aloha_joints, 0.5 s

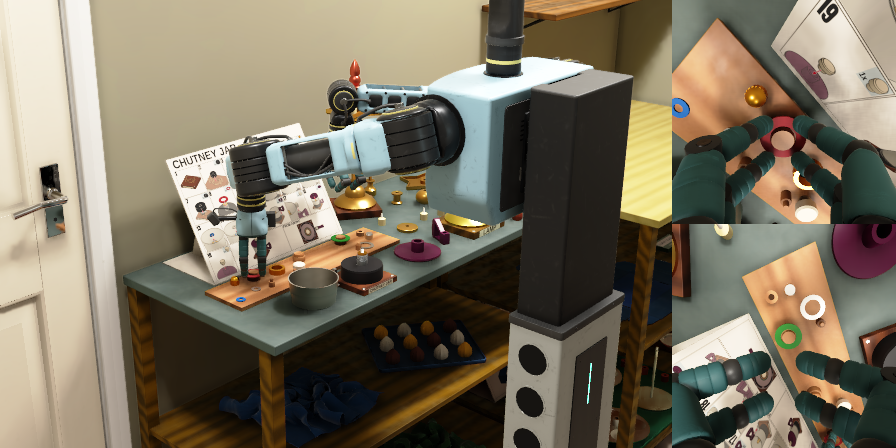R joints 69 24 -71 75 -111 94 69, 549 -119 130, 0 0 -100, -92 38 0, 17, tips 19 -17 109, 19 16 109, -19 16 109, -19 -16 109. L joints 74 28 -95 70 -100 73 2, 547 160 36, 0 0 -100, 74 -68 0, 16, tips 19 15 131, 19 -17 131, -19 -16 131, -19 15 131. Torso joints 736. Base. Camera -919 1446 887, 64 -67 -36, -73 -69 -1
[1.284, 0.488, -1.656, 1.218, -1.748, 1.277, 0.027, 0.14, 0.019, 0.015, 0.131, 0.019, -0.017, 0.131, -0.019, -0.016, 0.131, -0.019, 0.015, 0.131, 1.206, 0.418, -1.241, 1.303, -1.941, 1.637, 1.209, 0.15, 0.019, -0.017, 0.109, 0.019, 0.016, 0.109, -0.019, 0.016, 0.109, -0.019, -0.016, 0.109, 0.736, 0.000, 0.000, 0.000]

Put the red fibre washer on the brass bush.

[1.306, 0.506, -1.650, 1.257, -1.742, 1.302, 0.043, 0.01, 0.019, 0.008, 0.128, 0.019, -0.007, 0.127, -0.019, -0.005, 0.127, -0.019, 0.005, 0.127, 1.206, 0.418, -1.241, 1.304, -1.941, 1.637, 1.210, 0.14, 0.019, -0.016, 0.108, 0.019, 0.016, 0.109, -0.019, 0.016, 0.109, -0.019, -0.016, 0.109, 0.736, 0.000, 0.000, 0.000]
